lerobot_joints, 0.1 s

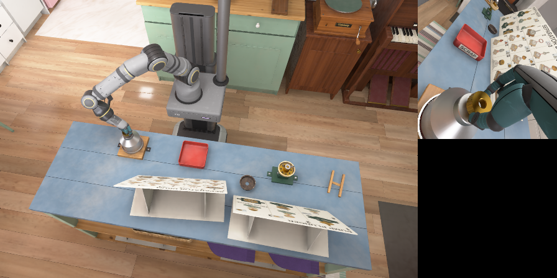R joints 26 32 -28 88 44 89 -134, 381 -225 156, 0 0 -100, 35 94 0, 19, tips 14 17 105, 13 60 105, 6 38 53. Torso joints 517. Base. Camera 964 264 1203, -50 -9 -86, -16 99 -1
{"j1.pos": 25.9, "j2.pos": 32.0, "j3.pos": -28.4, "j4.pos": 87.7, "j5.pos": 44.4, "j6.pos": 89.5, "j7.pos": -133.9, "grip.pos": 24, "thumb_x.pos": 13.9, "thumb_y.pos": 17.2, "thumb_z.pos": 104.5, "index_x.pos": 13.3, "index_y.pos": 59.9, "index_z.pos": 105.3, "middle_x.pos": 5.5, "middle_y.pos": 38.2, "middle_z.pos": 52.6, "t1.pos": 517.3, "forward.pos": 0.0, "left.pos": 0.0, "turn_left.pos": 0.0}

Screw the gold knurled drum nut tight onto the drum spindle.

{"j1.pos": 26.0, "j2.pos": 32.5, "j3.pos": -28.3, "j4.pos": 88.2, "j5.pos": 44.6, "j6.pos": 88.8, "j7.pos": -134.5, "grip.pos": 5, "thumb_x.pos": 15.1, "thumb_y.pos": 31.1, "thumb_z.pos": 101.5, "index_x.pos": 14.9, "index_y.pos": 46.7, "index_z.pos": 102.2, "middle_x.pos": 5.6, "middle_y.pos": 38.3, "middle_z.pos": 52.5, "t1.pos": 517.4, "forward.pos": 0.0, "left.pos": -0.1, "turn_left.pos": 0.0}
